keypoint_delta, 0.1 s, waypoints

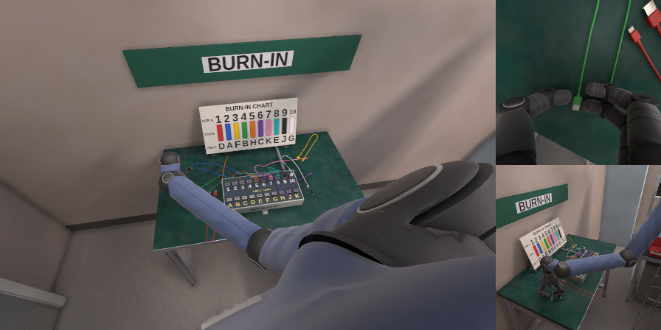R -307 946 582, 1 100 -2, 72 -2 -69, 20, tips 0 -22 158, 15 21 160, -15 20 160. Base. Head -35 50. Camera 953, 0 77 64, 100 0 0

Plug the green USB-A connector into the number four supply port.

R500504500504501497497501503t500500501i500500500m500500500 B500500500 E501500
